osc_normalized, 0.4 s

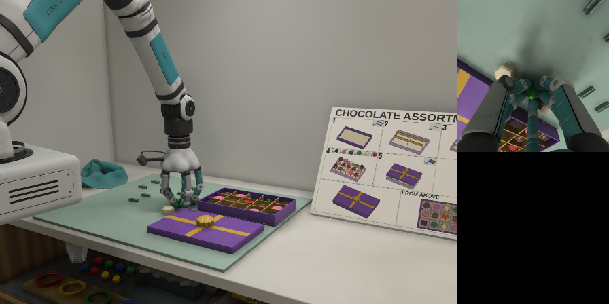R 568 102 27, 0 0 -100, 100 -7 0, 24, tips 0 -20 147, 18 -6 146, 11 15 147, -12 17 147, -20 -7 147. Base. Camera -185 -714 401, 74 64 -21, 65 -76 -1

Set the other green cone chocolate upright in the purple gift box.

[0.023, -0.072, 0.240, 0.000, 0.000, 0.000, 0.89, 0.000, 0.000, 0.000, 0.000, 0.000, 0.000, 0.000, 0.000, 0.000, 0.000, 0.000, 0.000, 0.000, 0.000, 0.000, 0.000, 0.000, 0.000]
